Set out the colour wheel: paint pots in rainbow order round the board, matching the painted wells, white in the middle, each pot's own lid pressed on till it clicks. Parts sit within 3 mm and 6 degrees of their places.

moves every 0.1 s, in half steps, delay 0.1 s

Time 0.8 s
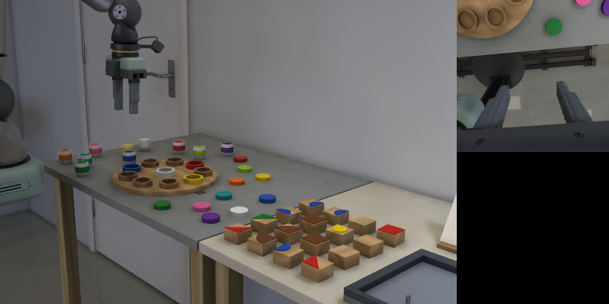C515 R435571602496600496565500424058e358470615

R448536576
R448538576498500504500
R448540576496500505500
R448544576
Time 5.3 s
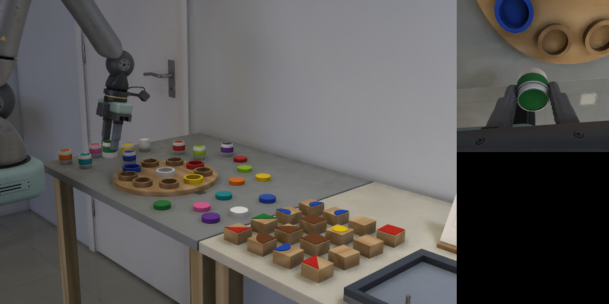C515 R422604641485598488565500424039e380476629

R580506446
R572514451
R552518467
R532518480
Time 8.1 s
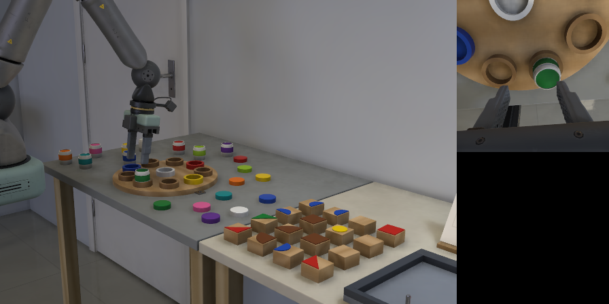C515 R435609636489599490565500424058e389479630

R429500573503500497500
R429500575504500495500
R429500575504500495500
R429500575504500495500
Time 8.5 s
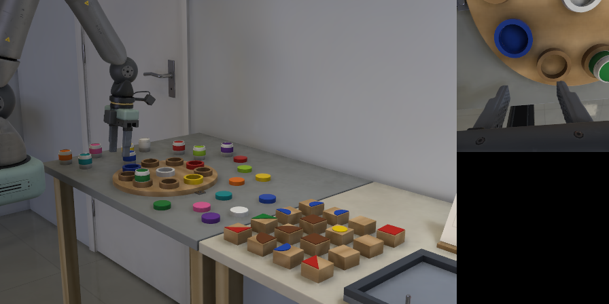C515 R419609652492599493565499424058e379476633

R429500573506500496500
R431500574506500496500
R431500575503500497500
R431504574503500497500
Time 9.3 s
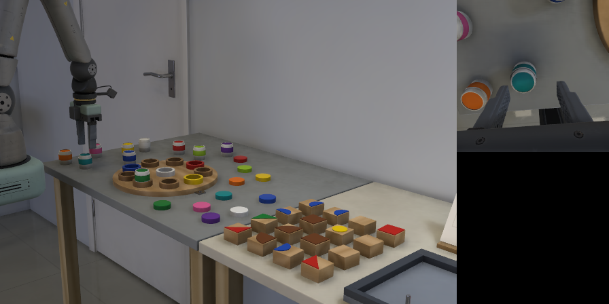C515 R392613681500600499565499424058e370476643

R493508508
hold
hold
hold
R501518498
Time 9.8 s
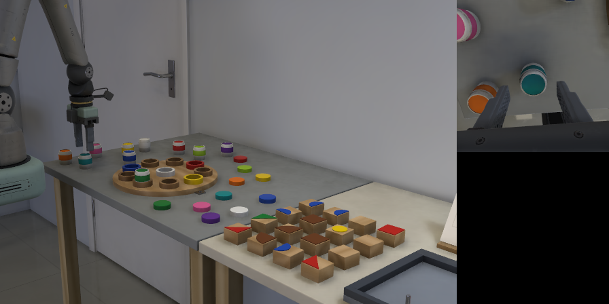C515 R391614682500600500565500424058e370476644

R499538497
R498546499
R500542500
R500526500
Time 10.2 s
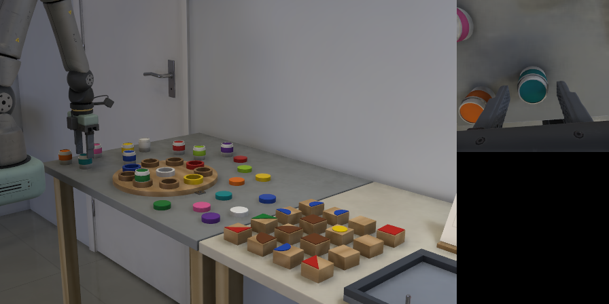C515 R391622681500600500565500424058e375481653

hold
hold
R500500500500500500474
hold
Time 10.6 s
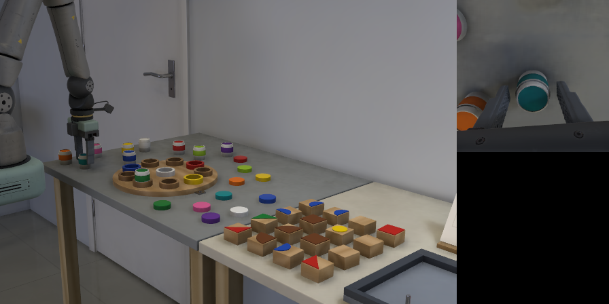C515 R391624681500600500565500424058e376481654

hold
hold
R502496501
R502480501
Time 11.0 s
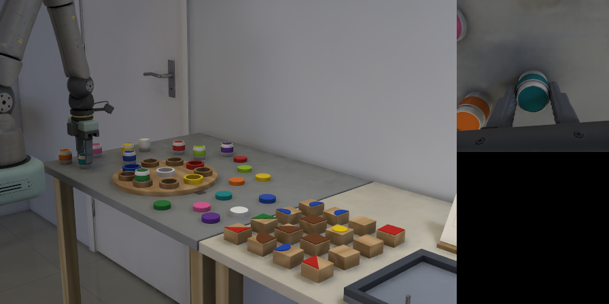C515 R391624681500600500565500424039e376481653

R500458500500500500490
R502436496
R507424492
R526434474
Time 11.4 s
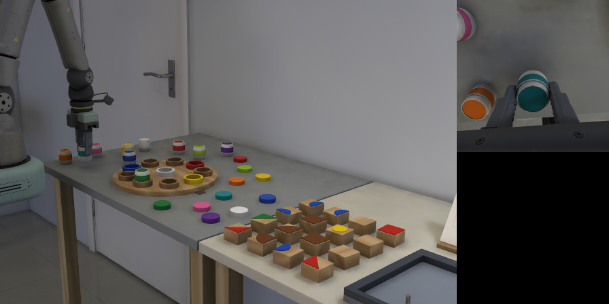C515 R392614681500600500565500424039e368475641

R544452455
R561476440
R568492433
R570500429
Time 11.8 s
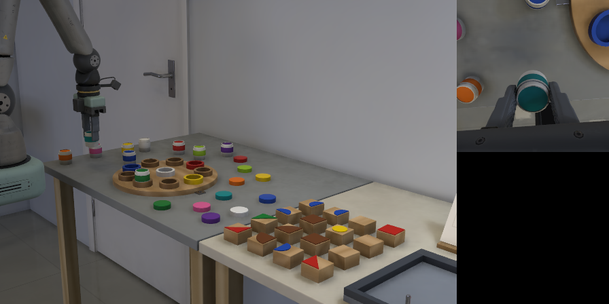C515 R402605670500600500565500424039e367473632

R570500429
R570500429
R569502431
R566508434
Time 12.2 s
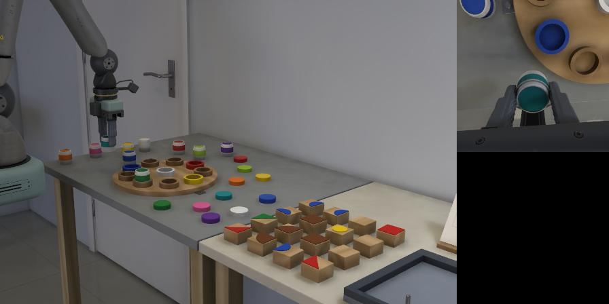C515 R418605655499600500565500424039e372473629

R559514440
R543516457
R526516472
R513510488
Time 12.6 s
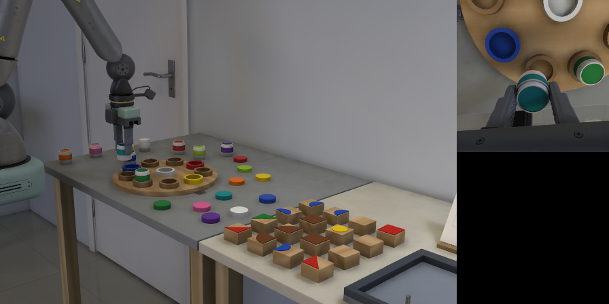C515 R429608643500600500565500424039e380476628

hold
hold
hold
R498524499
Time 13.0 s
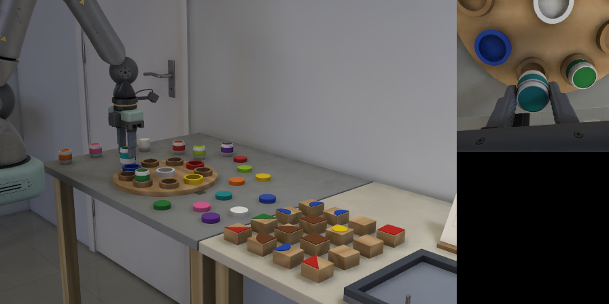C515 R430609642500600500565500424039e381476629

R498546499
R500546500
R500534500
R500526500
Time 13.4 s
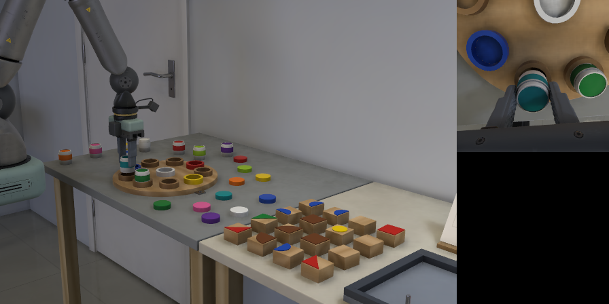C515 R430617642500600500565500424039e389479632

R500520500
R500510500
R500502500
hold
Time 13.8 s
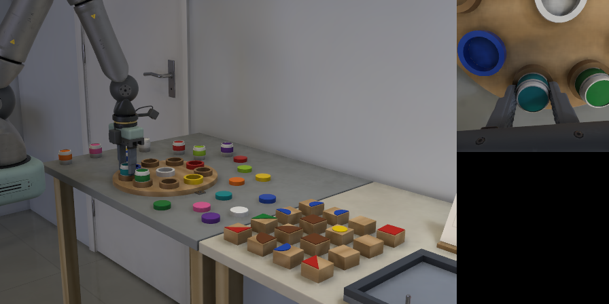C515 R430621642500600500565500424039e391481632

hold
R500500500500500500519
hold
hold
hold
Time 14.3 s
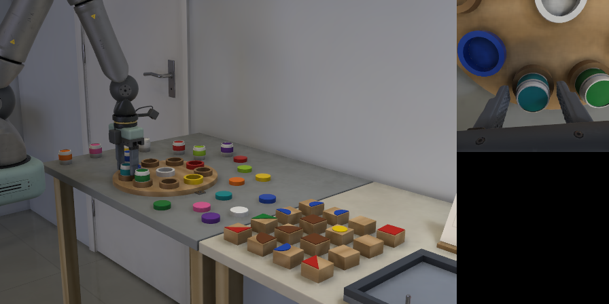C515 R430621642500600500565500424058e391481632

R500490500
R500472500
R493456506
R482450517
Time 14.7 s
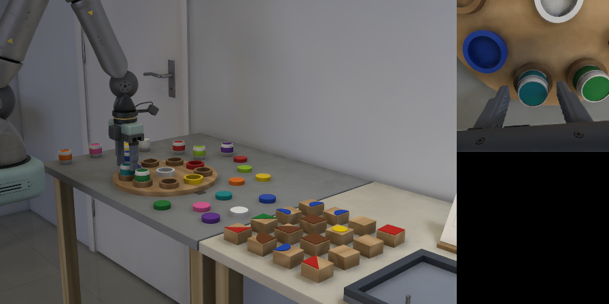C515 R430616642500600500565500424058e389479631

R463460533
R442482552
R426496565
R422500570
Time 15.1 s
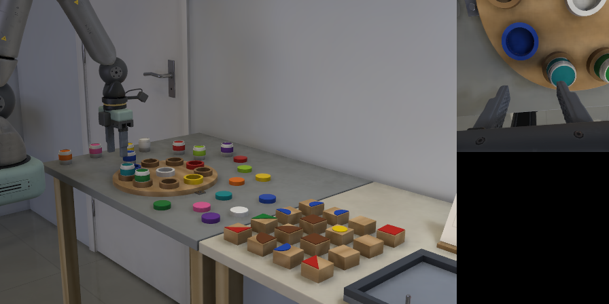C515 R418610653500600499565500424058e375474632

R422500570
R422502570
R422500570
R420500569
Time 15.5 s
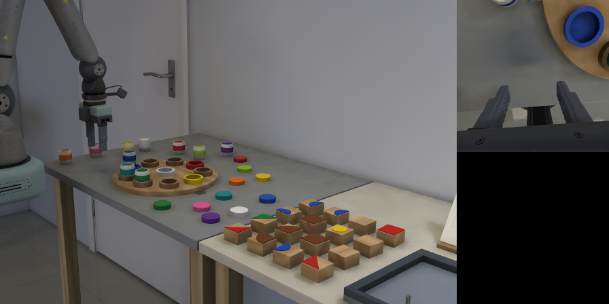C515 R400610669500600499565499424058e368474636

R420500569
R422500570
R425504569
R428512566
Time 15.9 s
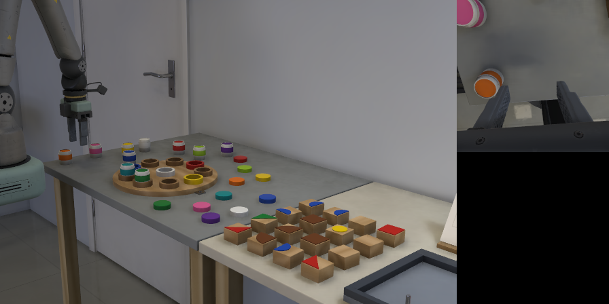C515 R383610684500600499565499424058e363474642

R440518553
R460522535
R479516520
R493508508
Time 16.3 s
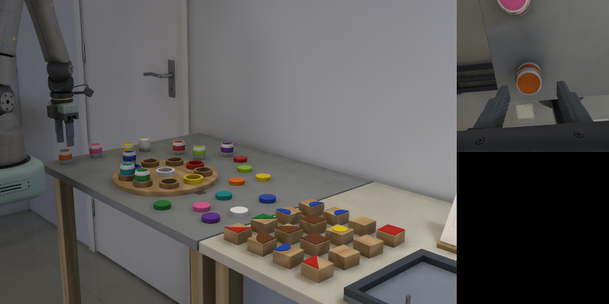C515 R373614693500600499565499424058e363477650

R497502501
hold
hold
R500518500
R500538500
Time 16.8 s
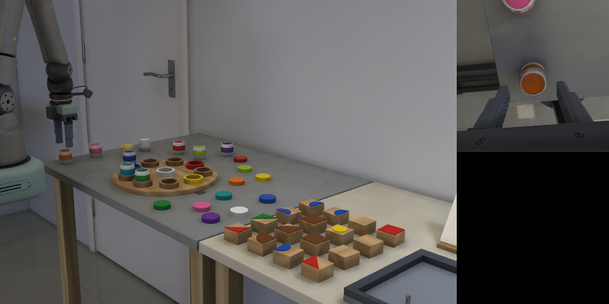C515 R373615693500600500565500424058e363477652

R500546500
R501542498
R501526498
hold
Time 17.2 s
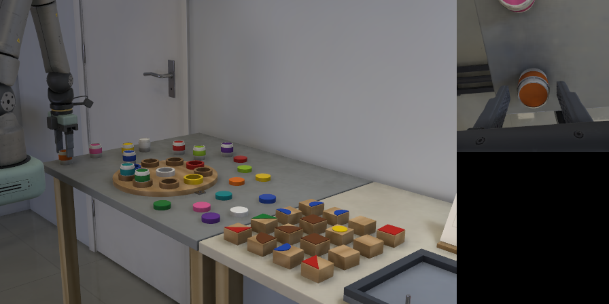C515 R373624693500600499565500424058e366482660

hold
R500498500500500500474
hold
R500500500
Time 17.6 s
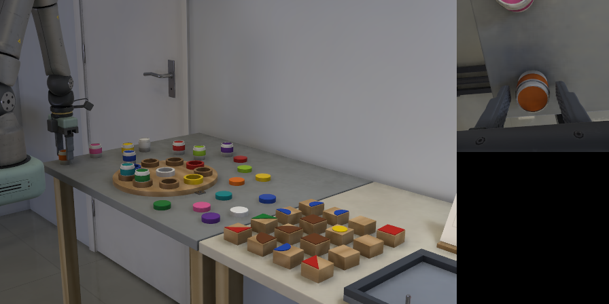C515 R373624693500600500565500424039e366482660

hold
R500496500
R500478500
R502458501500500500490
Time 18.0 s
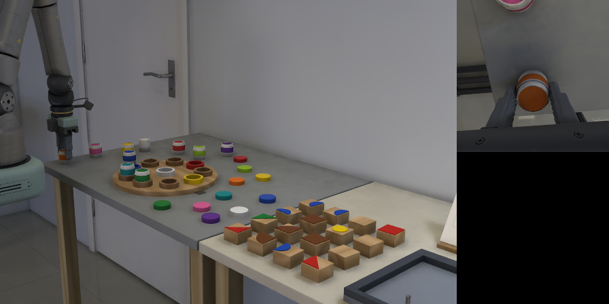C515 R373622693500600500565500424039e365481658

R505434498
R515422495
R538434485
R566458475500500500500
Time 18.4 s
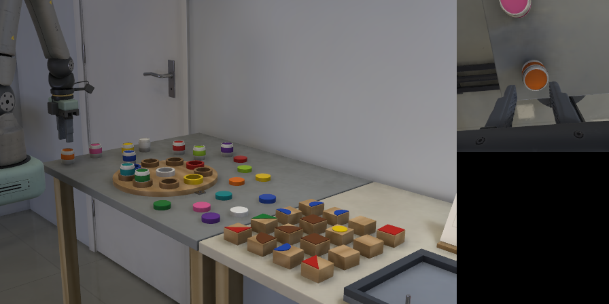C515 R377607691500600500565500424029e362474643

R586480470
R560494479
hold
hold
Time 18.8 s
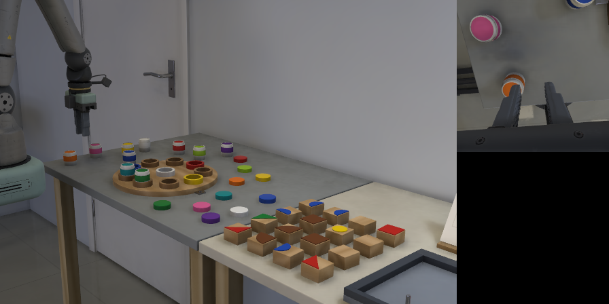C515 R389605687500600500565500424029e364474639

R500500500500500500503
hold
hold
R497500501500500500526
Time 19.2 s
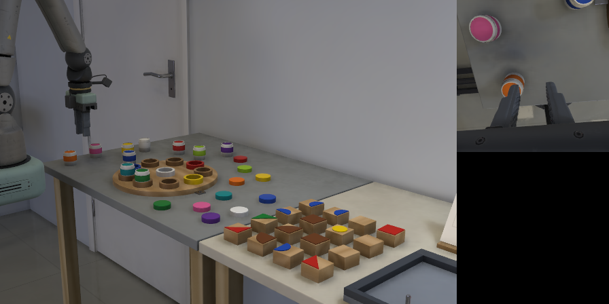C515 R389605687500600500565500424032e364474639

R488506502
R476514505
R461528512
R451538515
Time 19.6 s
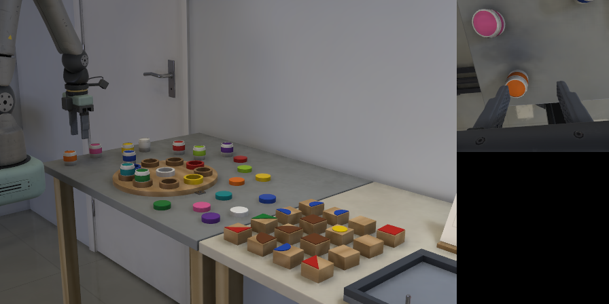C515 R384608688500600500565500424058e364474642

R457536511
R472528506
R488514504
R497504501
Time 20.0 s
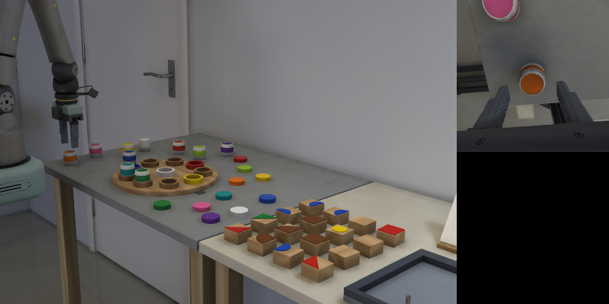C515 R378614690500600500565500424058e364476648

R500500500
hold
R500502500
R500520500
R499538497
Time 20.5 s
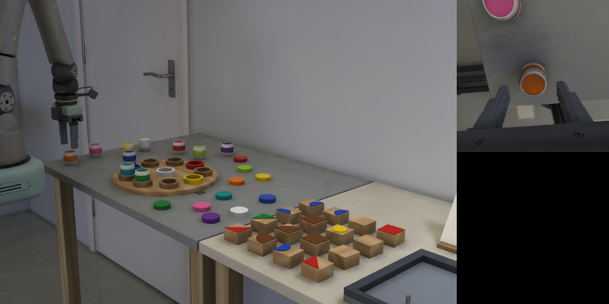C515 R377616690499600500565500424058e365477650

R500544500
R500540500501500498500
R500526500
hold
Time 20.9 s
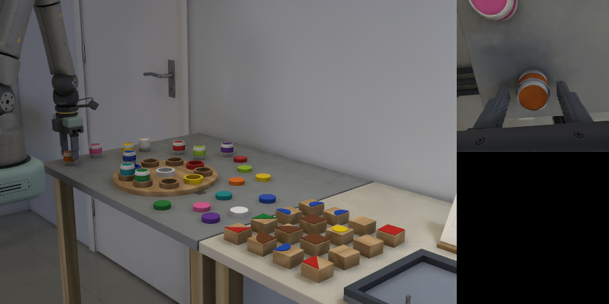C515 R377624690500600500565500424058e367481657

hold
R500498500500500500473
hold
R500500500
